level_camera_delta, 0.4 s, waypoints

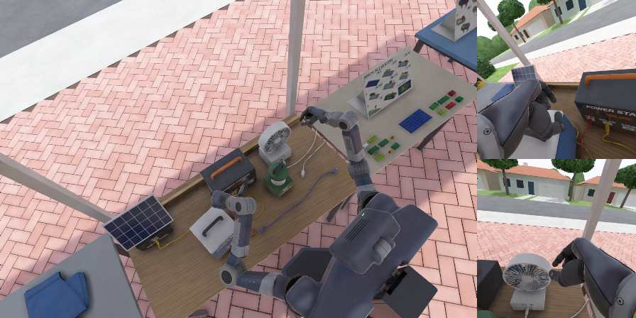R 182 1057 783, -59 80 5, -26 -25 93, 0, tips 15 35 125, 16 58 125, 6 43 74, -10 40 66, -22 39 60. L -227 1158 444, -13 95 28, 94 21 -28, 11, tips 17 -29 107, 18 -66 108, 7 -44 74, -10 -40 66, -21 -39 60. Base. Camera 1426, -11 87 49, 99 13 0

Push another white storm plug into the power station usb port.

R500500500500500500501t500500500i500500500m500500500r500500500l500500500 L490484486495508501499t500500500i500499500m500500500r500500500l501500500 B500500500
